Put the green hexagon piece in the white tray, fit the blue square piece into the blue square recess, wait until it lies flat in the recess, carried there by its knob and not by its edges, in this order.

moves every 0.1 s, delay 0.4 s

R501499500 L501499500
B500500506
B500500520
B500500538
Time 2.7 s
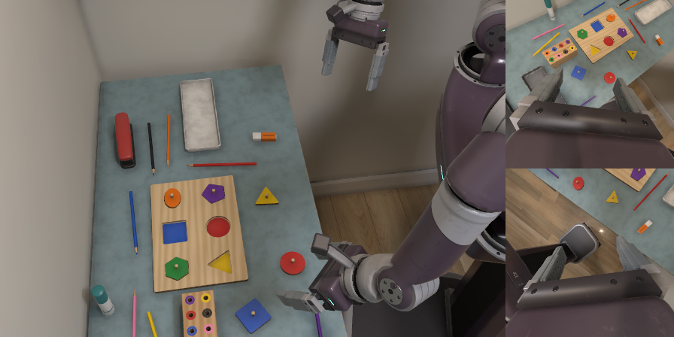C553 R549694453486590459421514559094e593585462 L520710352446573541560499580094e575603342

B500500552
B500500559
B500500559
B500500552
B500500538
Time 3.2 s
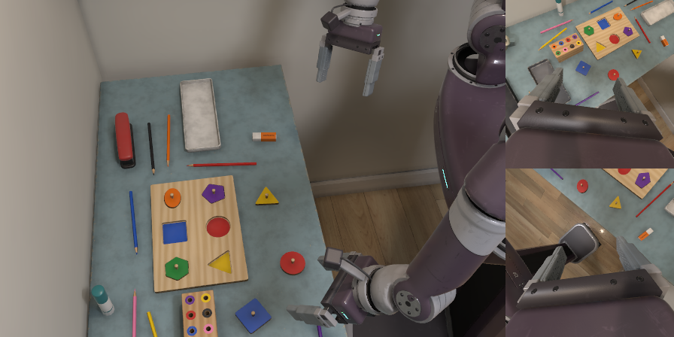C553 R545694447489590458416514553094e589585460 L524709344443573537553499585094e579603339

B500500519
hold
hold
R491505495499502502497 B500500500
R481510488497504504500
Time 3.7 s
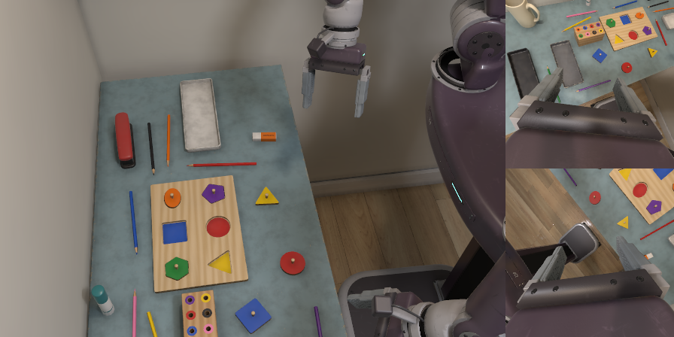C553 R539694431497590457408514537094e579585452 L537709327437573526537499593094e592603331

R471515481495506505496
R465518477494508507491
R461519476494508508500
R460519476494509508495
R459520475494509509500
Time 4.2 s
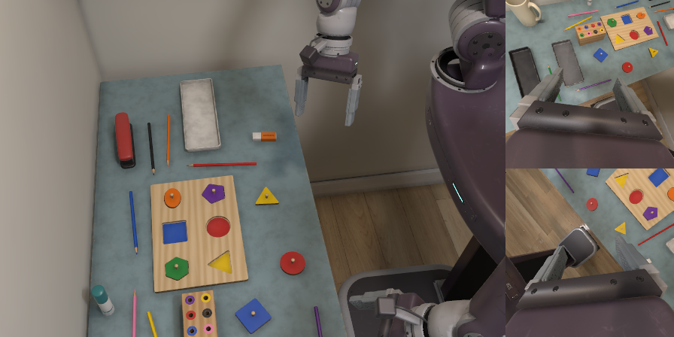C553 R531698426491588454410512541087e572588451 L537709327437573525537499593094e592603331

R459520475494509509494
R459520475493509509500
R459519475493510509495
R459519475494510509500
R460519475494509509495
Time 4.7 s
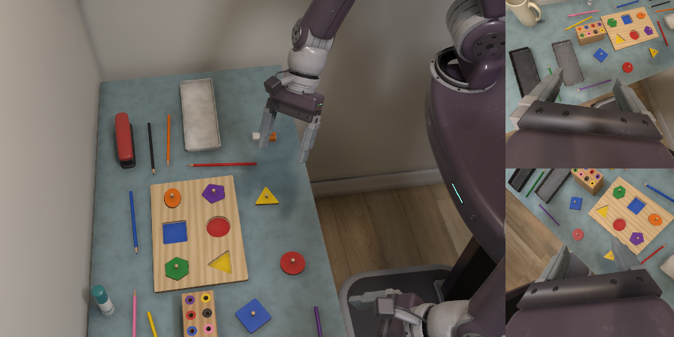C553 R512708414475582448415507552071e561599447 L537709327437573525537499593094e592603331

R460519475493509509500
R460519476493510510494
R463519479493511510500
R467519481493510509500
R470522480496507506500
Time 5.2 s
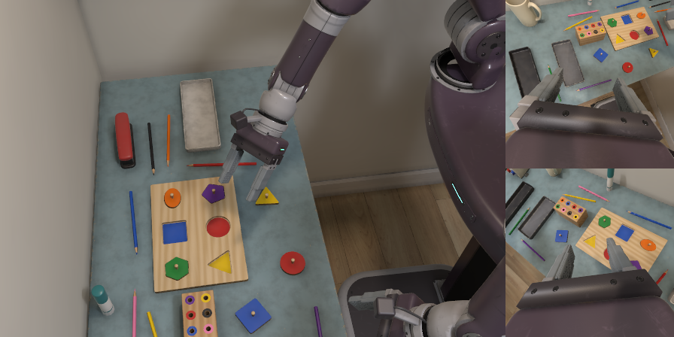C553 R487721399453569445425502566061e549621438 L537709327437573525537499593094e592603331

R472526480
R477525483500501502500
R482523487
R488518490
R493513493
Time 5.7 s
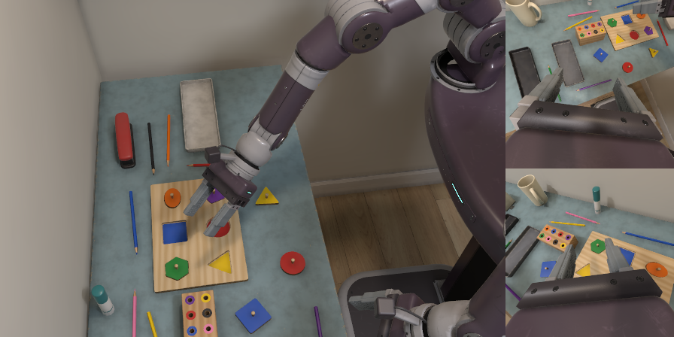C553 R469733387439559446434501575055e542643430 L537709327437573525537499593094e593603331

R497506497
hold
hold
hold
hold
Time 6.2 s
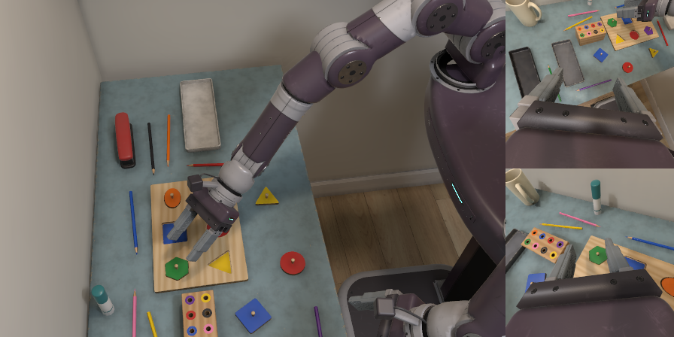C553 R462742382439558446434500575055e539654427 L537710327437573525537499593094e593603331

hold
R501498501
hold
hold
hold
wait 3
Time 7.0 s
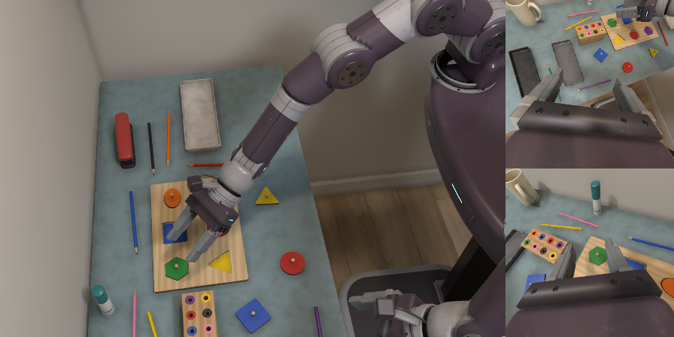C553 R462742382438558447434500575055e539654427 L537710327437573526537499593094e593603331

R497508501499500500491
R493518500499500500478
R491524500
R491525500500500500494
R493523500
R495519499500500501496
R497514499
R499510500
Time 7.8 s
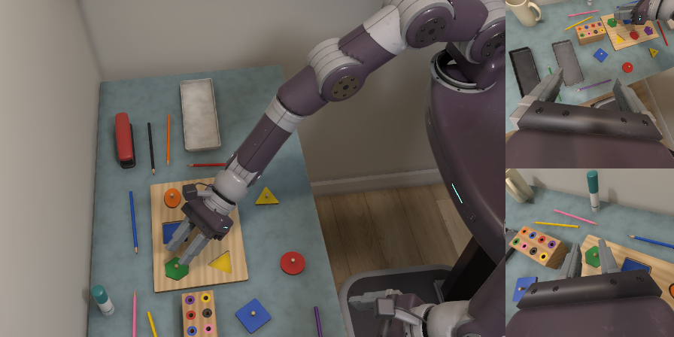C553 R459750381439558446434501575027e537662427 L537710327437573525537499593094e593603331

R500505500
hold
hold
R501499501500500500477
hold
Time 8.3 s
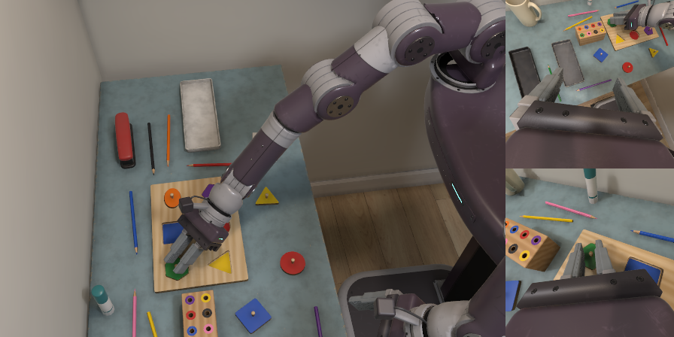C553 R457759380439557446434500575023e536674427 L537710327437573526537499593094e593603331

hold
hold
hold
hold
R500489501
